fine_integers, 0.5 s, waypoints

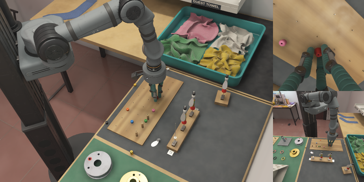R 467 -131 822, 0 0 -100, -51 86 0, 20. Base. Camera 185 -996 1908, 14 64 -75, 95 -31 -9
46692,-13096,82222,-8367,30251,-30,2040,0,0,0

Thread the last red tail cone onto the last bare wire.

46350,-18359,87259,-8419,30271,-32,1061,-19,-20,-1
